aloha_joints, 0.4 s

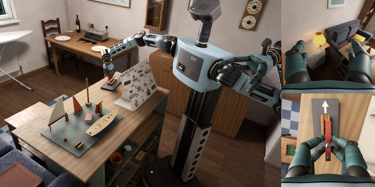R joints 69 79 -101 62 -95 73 35, 325 -665 130, -27 -21 -94, -67 74 3, 5, tips 19 -11 130, 19 11 131, -19 10 131, -19 -11 130. L joints 116 127 -51 134 -65 73 -79, 307 406 646, 94 -10 -33, -9 -100 2, 112, tips 19 66 131, 19 -66 131, -19 -66 131, -19 66 131. Torso joints 927. Base. Camera 900 751 924, -45 -71 -54, -87 49 8
[2.030, 2.218, -0.888, 2.331, -1.135, 1.266, -1.385, 1.00, 0.019, 0.066, 0.131, 0.019, -0.066, 0.131, -0.019, -0.066, 0.131, -0.019, 0.066, 0.131, 1.212, 1.381, -1.768, 1.079, -1.662, 1.265, 0.604, 0.05, 0.019, -0.011, 0.130, 0.019, 0.011, 0.131, -0.019, 0.010, 0.131, -0.019, -0.011, 0.130, 0.927, 0.000, 0.000, 0.000]

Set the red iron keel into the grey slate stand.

[2.031, 2.220, -0.890, 2.331, -1.135, 1.265, -1.388, 1.00, 0.019, 0.066, 0.131, 0.019, -0.066, 0.131, -0.019, -0.066, 0.131, -0.019, 0.066, 0.131, 1.087, 1.345, -1.791, 0.884, -1.549, 1.123, 0.433, 0.00, 0.019, 0.009, 0.120, 0.019, -0.022, 0.108, -0.019, -0.021, 0.110, -0.019, 0.019, 0.111, 0.927, 0.000, 0.000, 0.000]
